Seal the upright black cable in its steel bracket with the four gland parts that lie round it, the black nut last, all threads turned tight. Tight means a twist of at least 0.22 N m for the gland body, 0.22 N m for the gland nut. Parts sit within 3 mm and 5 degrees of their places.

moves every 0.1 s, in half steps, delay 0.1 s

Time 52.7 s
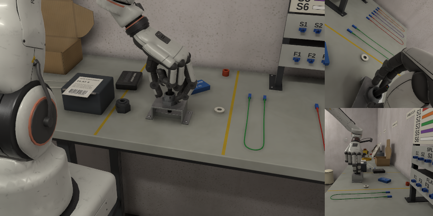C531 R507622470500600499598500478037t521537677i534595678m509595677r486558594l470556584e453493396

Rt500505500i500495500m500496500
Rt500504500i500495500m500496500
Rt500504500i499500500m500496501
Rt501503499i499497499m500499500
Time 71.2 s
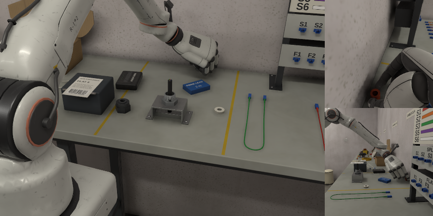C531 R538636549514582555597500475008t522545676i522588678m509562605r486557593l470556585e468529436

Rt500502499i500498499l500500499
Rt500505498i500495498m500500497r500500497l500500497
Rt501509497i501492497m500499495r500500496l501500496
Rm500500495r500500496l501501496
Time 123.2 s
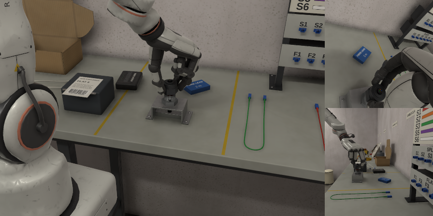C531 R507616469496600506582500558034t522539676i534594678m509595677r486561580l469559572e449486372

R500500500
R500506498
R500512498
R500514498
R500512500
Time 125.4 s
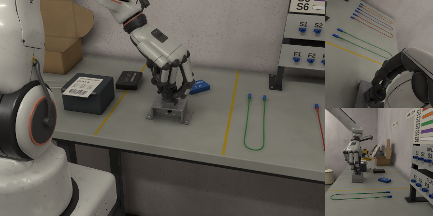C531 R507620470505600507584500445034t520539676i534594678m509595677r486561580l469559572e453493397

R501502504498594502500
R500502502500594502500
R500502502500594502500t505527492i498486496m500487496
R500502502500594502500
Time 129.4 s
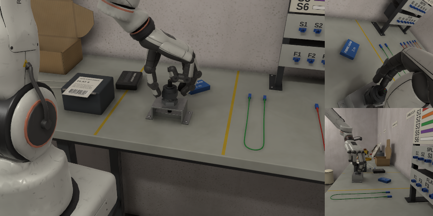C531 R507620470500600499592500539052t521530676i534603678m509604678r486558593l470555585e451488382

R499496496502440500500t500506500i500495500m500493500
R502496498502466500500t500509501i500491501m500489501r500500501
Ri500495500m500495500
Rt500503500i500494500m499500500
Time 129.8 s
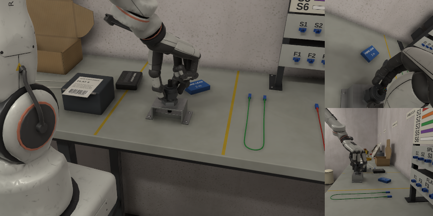C531 R507619470500600500570500571037t522537677i534596679m509595678r486557594l470555585e451487375

R500498498500500500500t500506498i499495498m499496498r500500499l500500499
Rt501517495i499490497m499490496r500500496l500500497
Rt502527492i498485496m500485495l501500496
R500498498500508502500t502527492i498485496r500500496l501501496
R500498500500524500500t502528492i498484496m500486496r500500496l501501496
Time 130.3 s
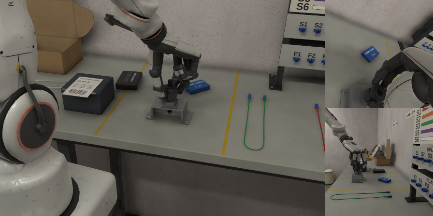C531 R507620470500600499570500571034t522539676i534594678m509594677r486557591l470555582e451487375

R500498500500548500500m499485495r499500496l501501496
R500498500502574500500i498486496m499486495r499501496l500501497
R500498500500590500500t503526492m499487495r500501496l500501497
R500498502500596498500t503525493i498488497m500488496r500501496l500501497
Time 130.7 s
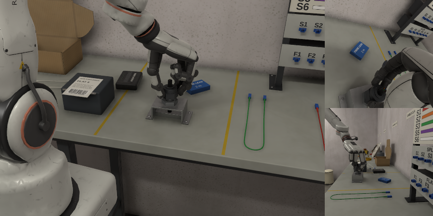C531 R507619470499600500590500543034t521538676i534593678m509594678r486557586l470557577e451487378

R498498502498600498500t503523493m500489496r500501496l500501497
R498498502498600500500t503523494l500501497
R500498502498600502500t503522494i499489497r499502498l500501498
R500496502500598502500r499502498
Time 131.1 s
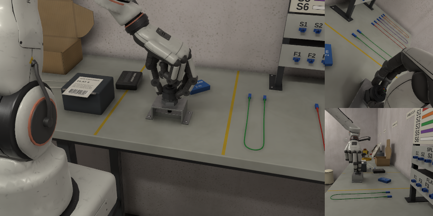C531 R507619470500600500596500471034t521538676i534593678m509594678r486559581l469558573e453492395

R500496502500600500500m499489497
R500496502498598502500t504521495r500502499
R500496502500600502500i498490497
R500496502500598502500t504520495m500489496
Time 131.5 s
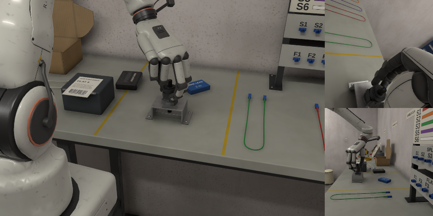C531 R507619470501600500551499414034t520538676i534593678m509594678r486560580l469559572e459502412

R500496500502598502500
R500496500502600502500t503518495m500490496
R502496500502598502500
R502496500503596504500
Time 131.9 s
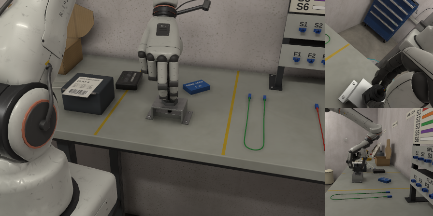C531 R507619470501600499480499402034t522539676i534594678m509594678r486561580l469559572e470511419

R502496500504582501500t501509498i499494499m500495499
R502496500504560501500t500501500i500501500m500500501
R502496500502534502500t500499500m500501500
R502496500502516502500t500499500i500502500m500501500
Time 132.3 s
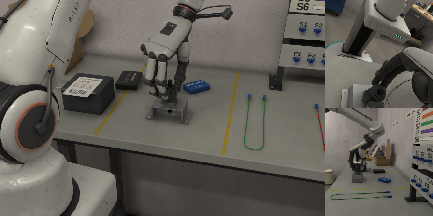C531 R507619470501600499428500430036t522538677i534595679m509595679r486561580l469559572e478513417

Rt500498500i500502500m500501499
Rt500497500i500502500m500501500
Rt500495500i500505499m500505499r500497504l501498504
Rm500505499r500498504l500498504
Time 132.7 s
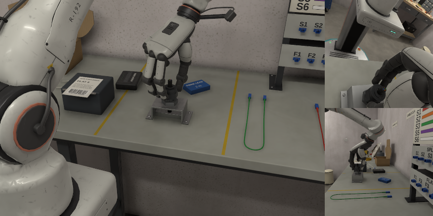C531 R507619470500600500424500436041t521536677i534598679m509598679r486561580l469559572e479513417

Rt500497500r500497509l501497505
Rm500501500r500500506l501499506
Rt500497500i500502500m500501500r500499504
Rr500500503l500500504
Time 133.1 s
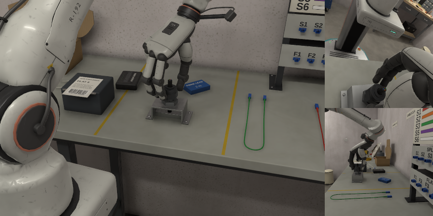C531 R507619470500600500424500435049t521532676i534602678m509603678r486558588l470556579e479513417

R498498498500490500500r500500503
R498500498500476500500r500500503l500500503
R498500498500454500500r500500503
R500498498500428500500r500499502l501500502
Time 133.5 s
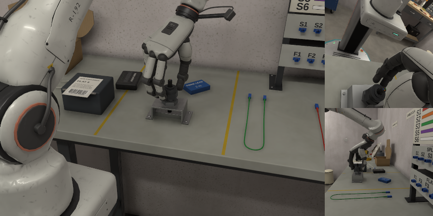C531 R507619470500600500429500429053t521529676i534604678m509604678r486558592l469556583e478513417

R500498500500412500500
R500498500500404498500
R500500498498400498500
R498498498498404498500
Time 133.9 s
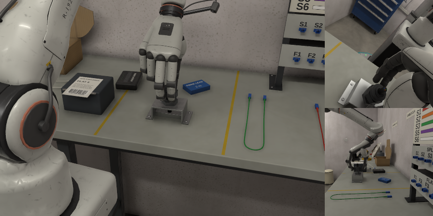C531 R507619470499600501484501401053t521529676i534604678m509604678r486557594l470556585e470510419

R498498500500404498500
R500498498500402498500
R500498498500400498500
R500498498500402498500
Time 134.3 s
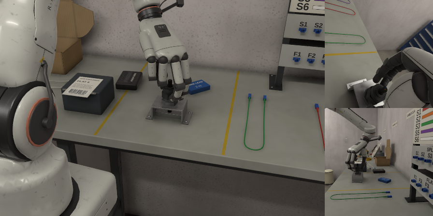C531 R507619470499600500554501416053t521529676i534604678m509604678r486557594l470556585e459502411

R498498498500402498500
R499498496502404498500
R499498496502402500500
R499496496502402500500
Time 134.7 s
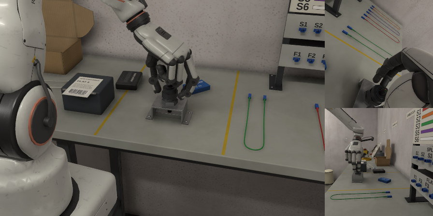C531 R507620470500600499597500474053t521529676i534604678m509604678r486557594l470556585e453493396

R499496496502402500500t500501500
R499498494502406500500t501507500i499498500m500497500r500500499l500500499
R499498494502420500500t500502500i500498500m500498500r499500500l500499500
R499498496502442500500t500504500i500493500m500493500r500500501l500499500
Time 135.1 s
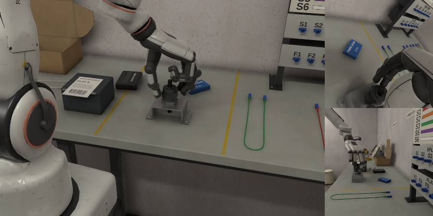C531 R507620470500600499589501545051t521531676i534603678m509603678r486557593l470556585e451488379

R500498498502468502500t500503500i500489500m500489500r500500501l501500500
R500498498502488502500t500508500m500495500
Rt500504500i500495500m499500500
Rt500501499i500498499m500498499
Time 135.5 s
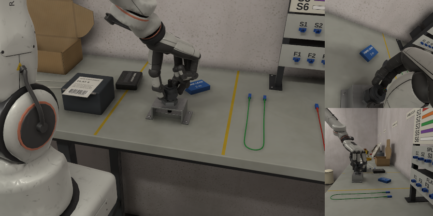C531 R507620470500600499572500569037t522536677i534595678m509595678r486557594l470555585e451487375

Rt501511497i499493498m500491497r500500497l500500498
Rt502522494i498487497m500486496r500500496l500500496
Rt502528492i498484496m499485495r500500496l501500496
Ri498485496r500500496l501501496
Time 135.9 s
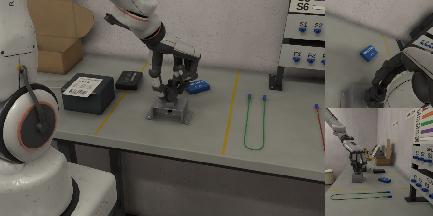C531 R507620470500600500573500569035t522538676i534594678m509594678r486557592l470555583e451487375

R500498498500508500500t502528492i498485496m499485495r500500496l501501496
R500498498500524500500r500501496
R500498498500546500500t502527493r500501496l500501497
R500498500500572500500t502525493i498486496m500486495r500501496l500501497
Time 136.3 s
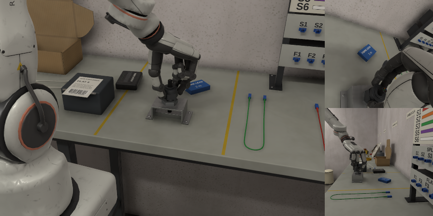C531 R507620470500600500578500563034t521538676i534593678m509594678r486557586l470556578e451487376

R500498500500590500500t502524493i498487496m500487495r499501496l500501497
R500498500500594498500t502523494m499488496r499501496l500501497
R498498502500598498500t502522494i499488497r499501497
R498498502498598500500t502521494i499489497m499489496r500502498l500501498
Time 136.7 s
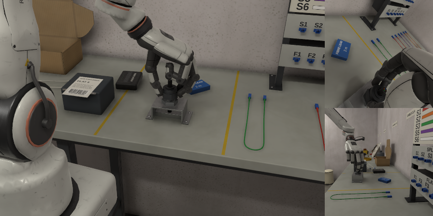C531 R507620470500600501600500506034t521538676i533593678m509594678r486558582l470558574e452489386

R500498502498598502500l500501499
R500498502498598502500t503520495r500502499
R498498502500598500500
R500496502500598502500
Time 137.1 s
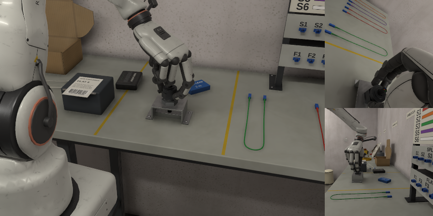C531 R507620470500600500578500437034t521538676i534593678m509594678r486560580l469559572e456497404

R500496502500598502500
R500498502500596502500t503519495
R500496502502598502500
R500496500502598502500
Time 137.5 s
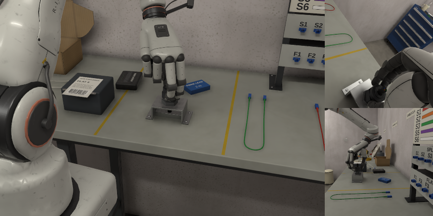C531 R507620470501600499515499401034t521538676i534594678m509594678r486560579l469559572e465507417

R500496500502596502500
R500496502503594504500
R502496500505580503500t501510498i499494498m500494498
R502496500504560501500t499500500i500499500m500500501
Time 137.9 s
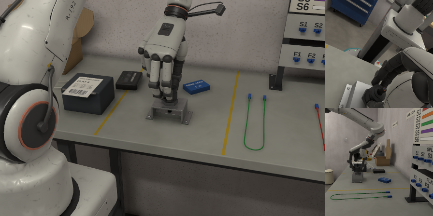C531 R507620470501600499447499415034t522538676i534594678m509594678r486560579l469559572e475513419

R500496500502534502500t500499500i500501500m500501500
R500496500502514502500t500499500i500502500m500502500
R500498500t500498500i500502500m500502499
Rt500497500i500502500m500502500
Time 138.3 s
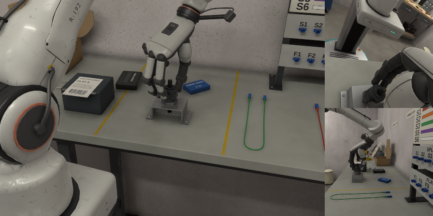C531 R507619470500600499424499436038t522536676i534596678m509596679r486560579l469559572e479513417

Rt500494500i500506500m500505500r500500504l501498504
Rt500496500m500504500r500498505l500498504
Ri499503499r500497510l501497508
Rl500499505
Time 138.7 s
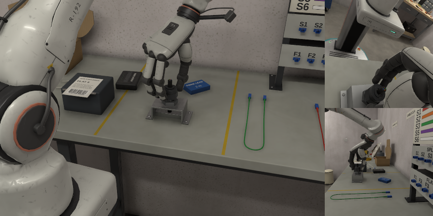C531 R507619470500600500424500435048t522531676i534601678m509601679r486560583l469558575e479513417

Rt500498500i500502500m500502499r500500505l501500505
Rr500500503l501500502
Rm500502500r500500503l501500502
Rl500500502
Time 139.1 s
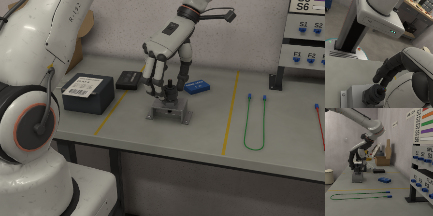C531 R507619470500600500424500435052t521530676i534603678m509603678r486558591l470556582e479513417

R500498498500492500500r500500502l500500502
R500498498500478500500
R500500498500456500500l501499501
R500500500500432498500
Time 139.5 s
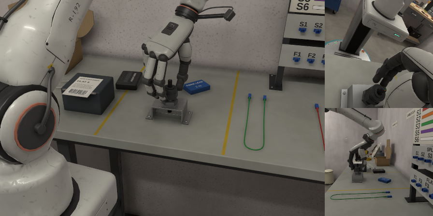C531 R507619470499600500432500427053t521530676i534604678m509604678r486558594l469556584e478513417

R498498500500414498500
R498498500500404498500
R500498498498400498500
R500498498498402498500
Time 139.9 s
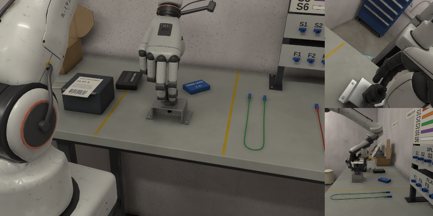C531 R507619470499600501491501400053t521529676i534604678m509604678r486557594l470555584e470510419

R500498498500402498500
R500498498500402498500
R498498498500402498500
R498498498500402498500
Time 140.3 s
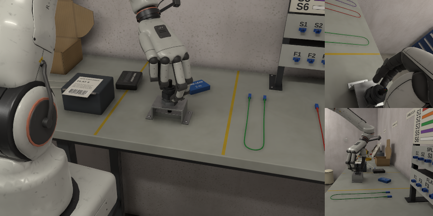C531 R507620470499600500560501420053t521529676i534604678m509604678r486557594l470555584e460502411

R500498498500402498500
R500498498500402498500
R499498496500402500500
R499498496502402500500
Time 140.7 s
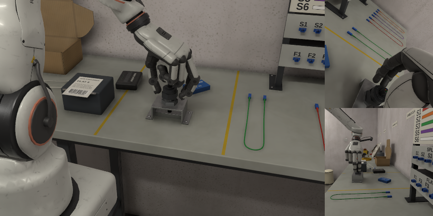C531 R507620470500600499598500482053t521529676i534604678m509604678r486557594l470555584e453493396

R499498494502404500500t500501500i500499500m500499500
R497498494502404500500t500506499i499496499m500496499r500500498l500500499
R497498496502418500500t500504500i500495500m500495500r500499500l500500501
R499498496502440502500t500508500i500495500m500495500l500500501
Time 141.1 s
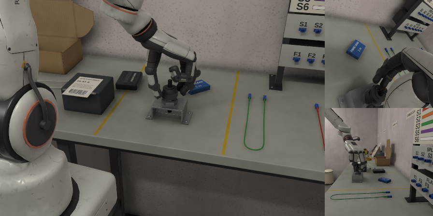C531 R507620470500600498586501550047t522533676i533601678m509602678r486557593l470555584e451488380

R501498496504464501500t500508500i500492500m500496500r500500501
R502496498504486501500t500503500i500495500m500495500
R500496498502496500500t499497500i500495500m500495500
Ri500501500m500499500
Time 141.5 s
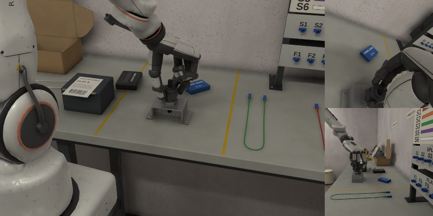C531 R507620470500600500572500569038t522537677i534596678m509596678r486557594l470555585e451487375

Rt501511498i499495499m500497499r500500498l500500498
R500500498t502523495i498489497m500491496r500500496l501500496
Rt503530492i498485496m499487495r500500496
Ri498485496m499487495r500500496l501501496
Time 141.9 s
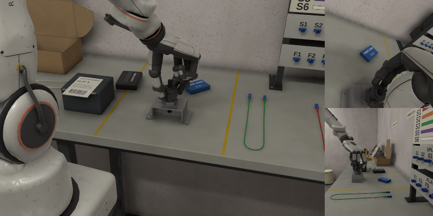C531 R507620470500600500572500569035t521539676i533594678m509595678r486557591l470555582e451487375

R502498500500508500500t503529492i498484496m499486495r500500496l501501496
R502498500500522500500t503528492r500500496
R500498500500544500500t502528492i498485496r500501496l500501497
R500498500500570500500t502526492i498486496m500488496r499501496l500501497
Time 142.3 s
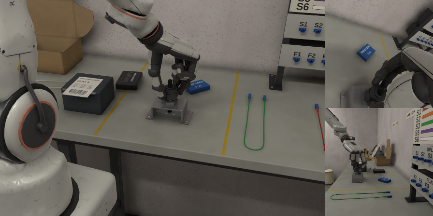C531 R507620470500600500580500560034t521539676i533594678m509594678r486557586l470556578e451487376

R500498500500588500500t502525493i498487496m500489496r499501496l500501497
R500498502500596498500t502524493r499501496l500501497
R500498502498598498500t503523493l500501497
R500498502498598500500t503523494i499488497m499490496r500502498l500501498
